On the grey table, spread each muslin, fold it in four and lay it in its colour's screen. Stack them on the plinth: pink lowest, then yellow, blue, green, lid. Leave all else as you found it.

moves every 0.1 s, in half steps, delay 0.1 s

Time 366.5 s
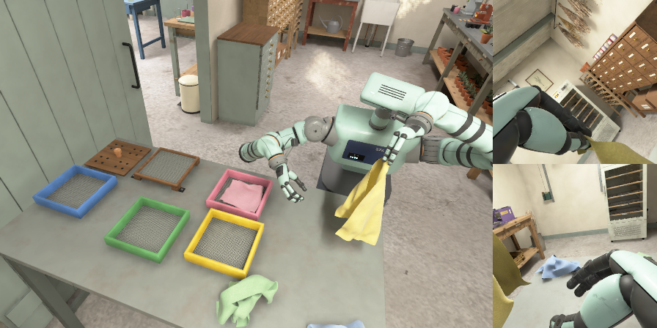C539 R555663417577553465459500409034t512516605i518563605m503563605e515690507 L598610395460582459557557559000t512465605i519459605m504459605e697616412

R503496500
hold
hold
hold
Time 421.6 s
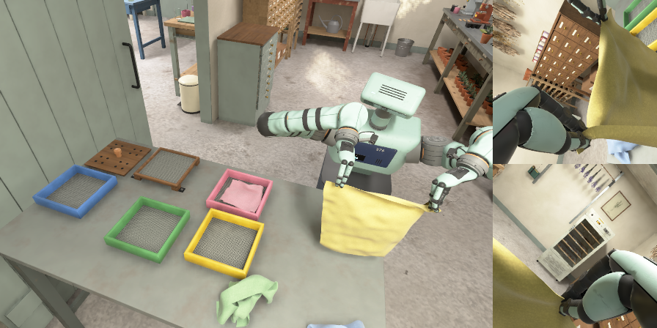C539 R573630394487592462469460414000t511533605i516542605m504539605e530630470 L628630374486594468592524531000t512464605i519459605m504459605e718629409

R500498503 L504500501502528488500
L502498501499530489500
R497498503503500500500 L502498501500530487500
L503498500502528488500
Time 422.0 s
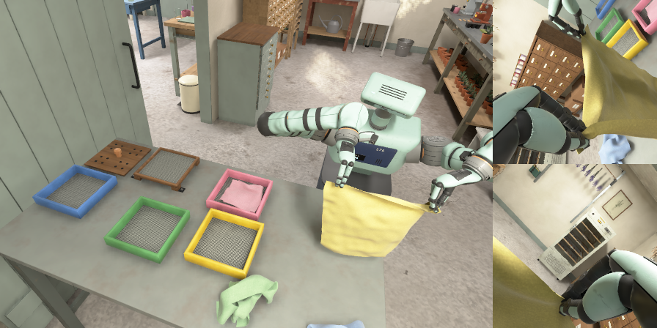C539 R572630394487592464469462413000t511533605i516542605m504539605e530630470 L628630374488595472599514506000t511464605i519460605m504458606e714630407

R499498504 L502498501502528488500
L502498501502526488500m500506497
R500498503501498498500 L502498501500522490500
R500498503 L503498503499516494500
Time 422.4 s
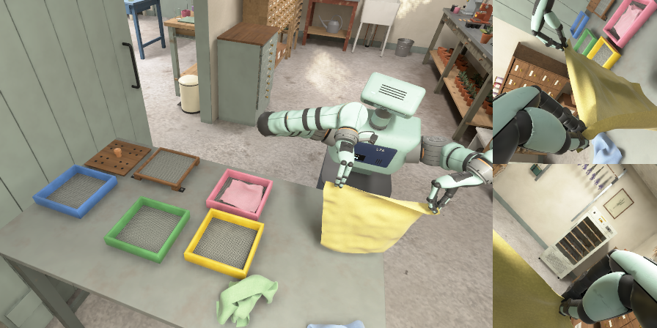C539 R572631394488593465469462412000t511533605i516542605m504539605e530630470 L628631374491597475599506486000t511463605i519460605m503457606e709630406

L503496503500508497500
hold
hold
hold
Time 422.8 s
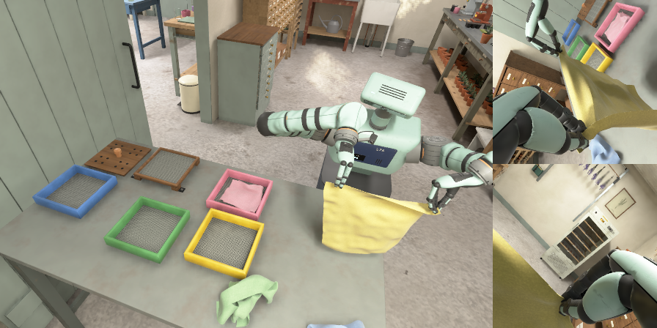C539 R572631394488593465470463412000t511533605i516542605m504539605e530630470 L629630374491597476598505483000t511463605i519460605m503457606e708630406

hold
hold
hold
hold
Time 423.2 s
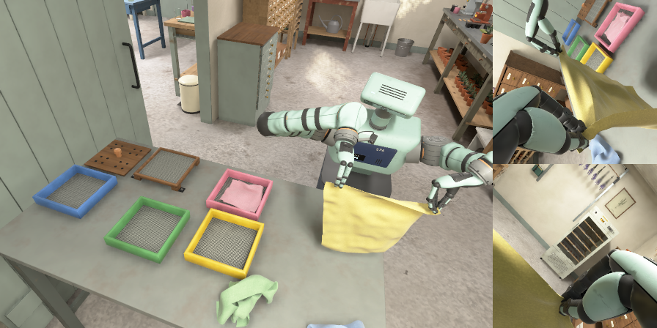C539 R572631394488593465470463412000t511533605i516542605m504539605e530630470 L629630374491597476598505483000t511463605i519460605m503457606e708630406

hold
hold
hold
hold
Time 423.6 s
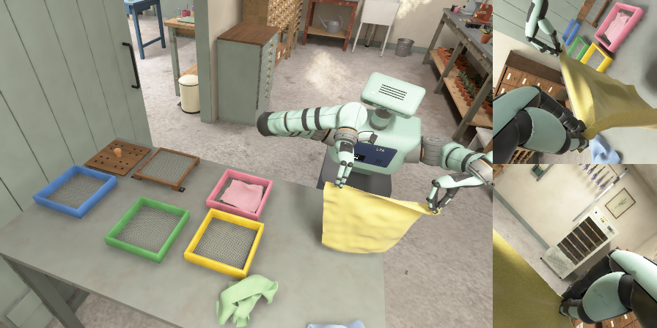C539 R572631394488593465470463412000t511533605i516542605m504539605e530630470 L629630374491597476598505483000t511463605i519460605m503457606e708630406

hold
hold
hold
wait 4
R496498492 L498500493497500500500
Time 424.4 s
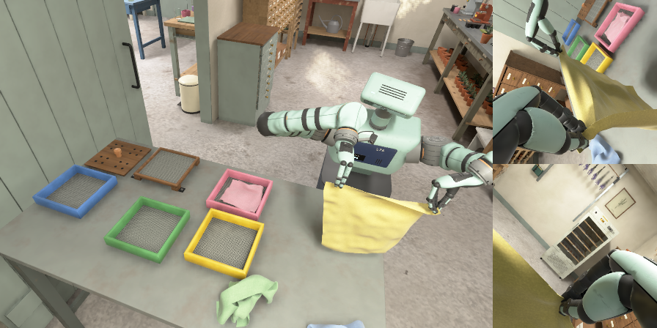C539 R572631394488593465470463412000t511533605i516542605m504539605e530630470 L629630374491597476598505483000t511463605i519460605m503457606e708630406

R492502481499500502500 L494504479494500501500
R487506469 L490506468493500499500
R483506461499500502500 L487508461492502501500
R483506458 L486508457489502501500
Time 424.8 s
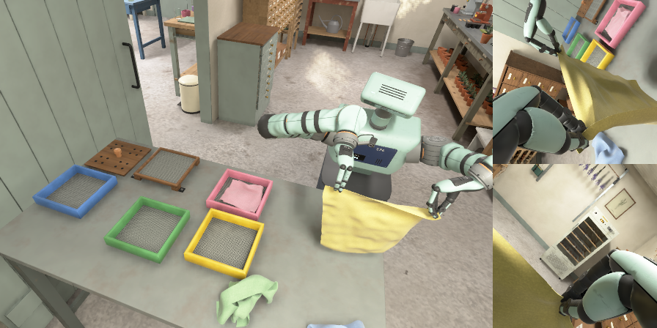C539 R571632390488593464470462412000t511533605i516542605m504539605e530632468 L627632370491596473598505482000t511463605i519460605m503457606e705631405

R484506459496502502500 L487508456489502501500
R486506457 L487506459489502501500
R483506458496500502500 L487506459487502503500
R483506458 L488508457487502503500
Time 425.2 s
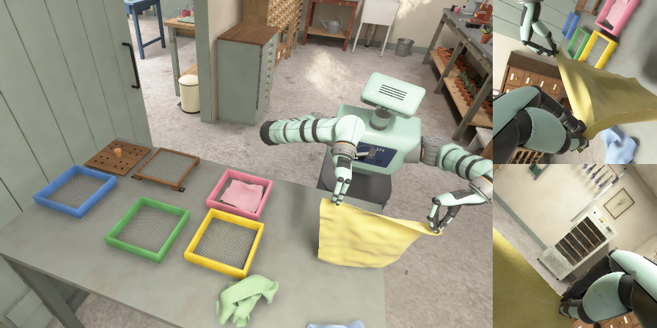C539 R567634378487592464469461413000t511533605i516542605m504539605e533636463 L623634359488593466598504479000t511463605i519460605m503457606e697633403

R483506458496500502500 L488508457489502501500
R483506458 L487508456489500501500
R483506458 L486506457487500503500
R484506459496500502500 L487506459487502503500
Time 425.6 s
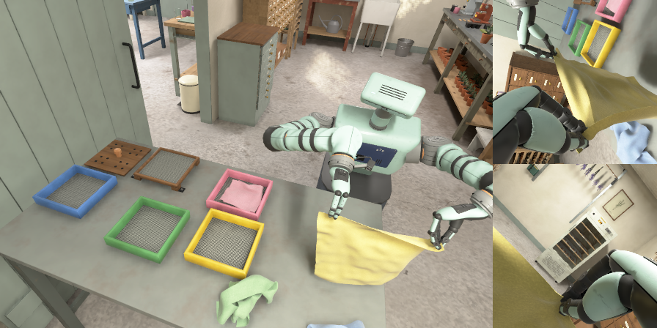C539 R563636368486592462470460414000t511533605i516542605m504539605e537639459 L620636348486590459597504477000t511463605i519460605m503457606e690634403

R486508460 L489508460489502501500
R486510470 L491512470492500501500
R487510481 L492512481493500499500
R489512494497502500500 L494514495494500501500
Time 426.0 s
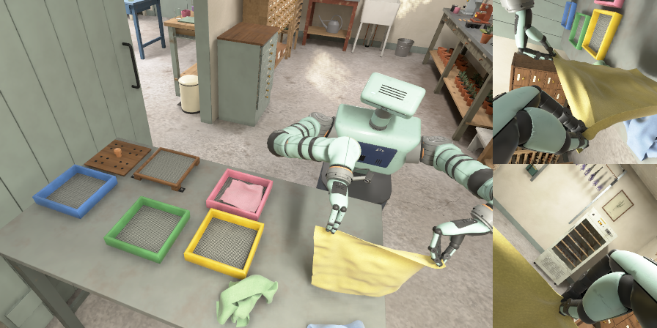C539 R560639360486591461470459414000t511533605i516542605m504539605e539641456 L617639340484587454597504474000t511463605i519460605m503457606e683634404

R492514507 L497514507
R490514515499500502500 L496514515
R488514518 L493514518
R486514520 L491516518
